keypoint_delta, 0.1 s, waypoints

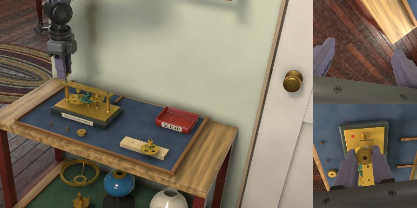R -266 572 1180, 3 100 6, 28 -7 96, 26. L -516 506 1272, 14 99 -7, 30 -11 -95, 94. Base. Camera 723, 3 50 87, 100 -6 0

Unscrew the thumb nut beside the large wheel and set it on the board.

R490504476511498543500498492 L500500499 B500500500
